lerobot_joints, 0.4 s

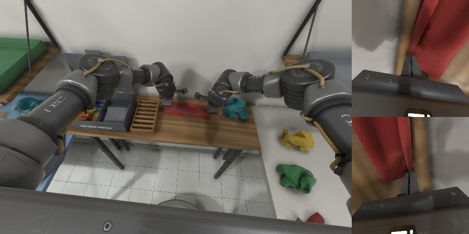R joints 82 9 -121 67 -45 -16 61, 668 -125 24, 41 1 -91, 91 0 41, 2. L joints 79 4 -115 55 -48 -14 53, 692 98 24, 40 -2 -92, -92 0 -40, 2. Torso joints 795. Base. Head 6 54. Camera 123 7 680, 58 6 -81, 10 -99 0
{"right_j1.pos": 82.2, "right_j2.pos": 8.8, "right_j3.pos": -121.0, "right_j4.pos": 67.3, "right_j5.pos": -45.4, "right_j6.pos": -16.2, "right_j7.pos": 60.6, "right_grip.pos": 2, "left_j1.pos": 78.8, "left_j2.pos": 4.2, "left_j3.pos": -114.9, "left_j4.pos": 55.2, "left_j5.pos": -47.6, "left_j6.pos": -13.8, "left_j7.pos": 53.1, "left_grip.pos": 2, "t1.pos": 794.8, "forward.pos": 0.0, "left.pos": 0.0, "turn_left.pos": 0.0, "pan.pos": 5.8, "tilt.pos": 54.5}

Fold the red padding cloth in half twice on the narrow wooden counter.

{"right_j1.pos": 83.6, "right_j2.pos": 8.6, "right_j3.pos": -122.0, "right_j4.pos": 68.8, "right_j5.pos": -46.4, "right_j6.pos": -15.8, "right_j7.pos": 62.8, "right_grip.pos": 0, "left_j1.pos": 79.7, "left_j2.pos": 4.5, "left_j3.pos": -114.5, "left_j4.pos": 56.6, "left_j5.pos": -49.8, "left_j6.pos": -14.2, "left_j7.pos": 54.3, "left_grip.pos": 0, "t1.pos": 792.2, "forward.pos": -0.1, "left.pos": 0.0, "turn_left.pos": 0.0, "pan.pos": 5.8, "tilt.pos": 54.5}
